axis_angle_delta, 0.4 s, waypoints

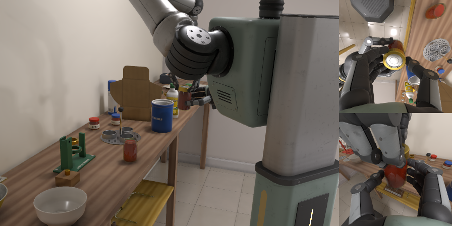R 454 -7 225, 30 93 -20, 95 -31 0, 47, tips 0 -33 144, 23 32 147, 0 32 147, -23 32 146. L 458 2 281, -1 -2 -100, 70 71 -2, 46, tips 0 30 144, 23 -23 146, 0 -34 147, -23 -25 146. Base. Camera -691 735 590, 83 -48 -29, -49 -87 4

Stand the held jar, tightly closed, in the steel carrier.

right position: 0.0 0.0 0.0; rotation: -0.80 0.05 0.60 0.2; gripper: 3.2; thumb: 0.0 3.2 -1.1; index: 0.0 -1.7 -0.4; middle: 0.0 -1.8 -0.5; ring: 0.0 -1.8 -0.4
left position: 0.0 -0.2 0.0; rotation: -0.01 0.01 -1.00 42.3; gripper: 3.1; thumb: 0.0 -3.2 -1.3; index: 0.0 1.3 -0.4; middle: 0.0 2.3 -0.6; ring: 0.0 1.5 -0.5
base: 0.0 0.0 0.0
